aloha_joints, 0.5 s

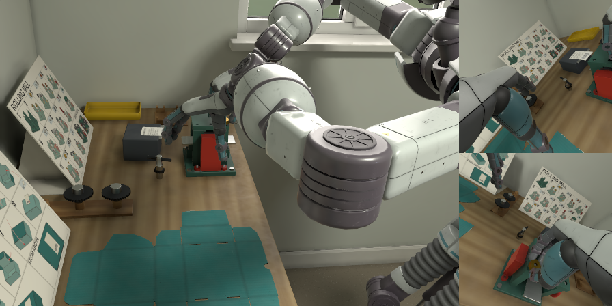R joints 140 57 -121 131 54 -58 76, 636 -168 172, 4 1 -100, 98 18 4, 16, tips 19 41 153, 34 76 154, 9 77 154. L joints 119 50 -94 126 50 -68 70, 679 81 200, 13 -4 -99, -96 25 -13, 119, tips 21 13 152, 34 -129 154, 9 -130 155. Torso joints 460. Base. Camera 503 1159 758, 8 -88 -47, -99 -11 5
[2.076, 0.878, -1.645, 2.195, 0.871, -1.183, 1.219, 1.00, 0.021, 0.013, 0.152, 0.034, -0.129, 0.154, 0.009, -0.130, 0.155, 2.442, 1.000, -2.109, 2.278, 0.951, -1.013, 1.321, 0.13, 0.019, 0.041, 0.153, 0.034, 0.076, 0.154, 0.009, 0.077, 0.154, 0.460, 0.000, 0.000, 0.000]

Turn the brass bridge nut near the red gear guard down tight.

[2.076, 0.874, -1.645, 2.195, 0.870, -1.186, 1.222, 1.00, 0.021, 0.012, 0.153, 0.033, -0.130, 0.154, 0.009, -0.130, 0.155, 2.413, 0.944, -2.073, 2.292, 0.921, -1.211, 1.585, 0.00, 0.025, 0.071, 0.140, 0.031, 0.062, 0.149, 0.008, 0.064, 0.147, 0.461, 0.000, 0.000, 0.001]
